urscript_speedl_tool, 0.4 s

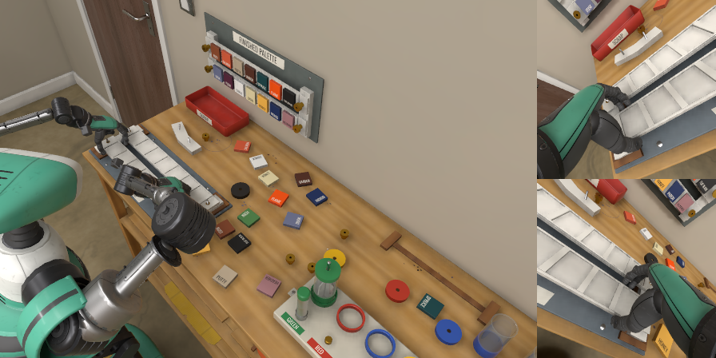R -292 996 828, 0 100 0, 73 0 68, 61, tips 16 9 125, 24 85 125, 7 85 125, -10 43 56, -22 42 51. L -526 996 1083, 0 100 0, -74 0 -68, 62, tips 16 -7 125, 25 -84 126, 7 -84 126, -10 -42 56, -22 -42 51. Base. Camera 1042, -1 73 68, 100 1 0

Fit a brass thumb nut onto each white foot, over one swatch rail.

speedl(in_tool([-0.147, 0.018, -0.099, 0.00, 0.00, -0.32]), a=5) # right
rq_move(72) # right
set_thumb([-0.003, -0.002, 0.000]) # right
set_index([-0.002, 0.004, 0.000]) # right
set_middle([0.000, 0.004, 0.000]) # right
set_ring([0.000, -0.006, 0.015]) # right
set_little([0.000, -0.005, 0.015]) # right
speedl(in_tool([0.127, -0.054, -0.073, -0.01, 0.00, 0.12]), a=5) # left
rq_move(92) # left
set_thumb([-0.003, -0.010, 0.000]) # left
set_index([-0.002, 0.003, 0.000]) # left
set_middle([0.000, 0.004, 0.000]) # left
set_ring([0.000, 0.006, 0.026]) # left
set_little([0.001, 0.007, 0.022]) # left
set_base([0.000, 0.000, 0.000])
